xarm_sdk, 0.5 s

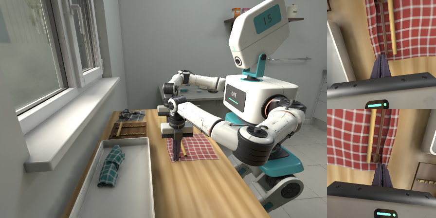R 460 -61 14, 0 9 -100, 100 2 0, 2. L 459 150 14, 1 -9 -100, -100 -1 -1, 2. Base. Camera 561 803 485, -7 -94 -34, -100 8 -1
right.set_servo_cartesian([459.6, -60.9, 14.1, 179.8, -5.0, 91.1])
right.set_gripper_position(14)
left.set_servo_cartesian([458.5, 149.5, 14.1, -179.6, -5.0, -89.5])
left.set_gripper_position(14)
base.move(0.0, 0.0, 0.0)

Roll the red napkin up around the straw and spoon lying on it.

right.set_servo_cartesian([456.8, -60.8, 10.2, 179.9, -5.0, 91.0])
right.set_gripper_position(0)
left.set_servo_cartesian([454.9, 150.6, 10.1, -180.0, -5.1, -89.4])
left.set_gripper_position(19)
